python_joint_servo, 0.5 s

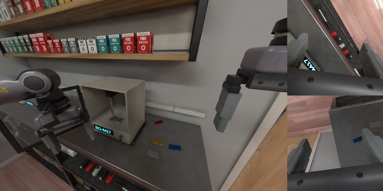R joints 139 25 -96 96 136 -100 73, 328 -91 355, 0 0 -100, 0 100 0, 94. L joints 28 100 -4 133 -62 94 -90, 270 337 200, 3 -15 -99, -72 68 -12, 94. Torso joints 391. Camera 144 36 470, 84 35 -40, 39 -92 0
right.servo_j([2.426, 0.431, -1.670, 1.681, 2.374, -1.741, 1.281])
right.gripper.move(0.094)
left.servo_j([0.481, 1.743, -0.067, 2.326, -1.079, 1.638, -1.574])
left.gripper.move(0.094)
torso.move(0.391)

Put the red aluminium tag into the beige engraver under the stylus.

right.servo_j([2.439, 0.597, -1.673, 1.779, 2.360, -1.796, 1.236])
left.servo_j([0.593, 1.841, -0.473, 2.415, -1.166, 1.285, -1.148])
